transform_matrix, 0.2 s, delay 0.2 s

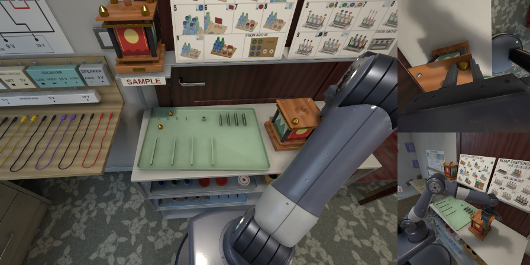R 455 -380 194, 0 0 -100, -100 -8 0, 32. Base. Camera 16 148 691, 62 -3 -78, -6 -100 0
matrix: 0.076 -0.997 0.004 0.455 -0.997 -0.076 -0.001 -0.380 0.002 -0.004 -1.000 0.194; gripper: 0.032
base: 0.000 0.000 0.000

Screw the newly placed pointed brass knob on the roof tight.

matrix: 0.803 -0.596 0.003 0.455 -0.596 -0.803 0.003 -0.380 0.000 -0.004 -1.000 0.194
